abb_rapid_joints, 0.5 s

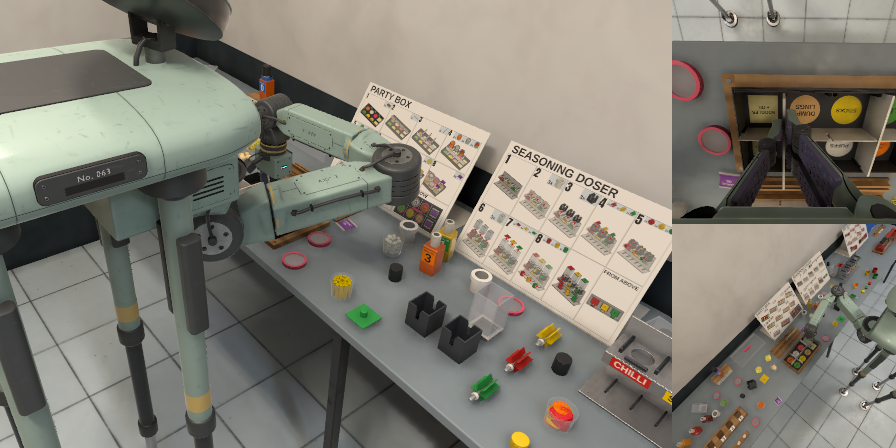R joints 27 98 -84 127 -80 90 -80, 530 227 68, 0 0 -100, 0 100 0, 2. Torso joints 614. Base. Camera -188 -750 819, 58 60 -55, 75 -66 7
MoveAbsJ [27.5,98.0,-83.8,127.0,-80.0,90.2,-80.2], vmax, fine, tool0;
g_MoveTo 2.1;
Set_torso [614.2];
Set_base [0.0,0.0,0.0];

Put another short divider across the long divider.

MoveAbsJ [27.4,97.2,-85.4,127.3,-81.6,89.3,-80.0], vmax, fine, tool0;
g_MoveTo 0.0;
Set_base [-0.1,0.0,0.0];
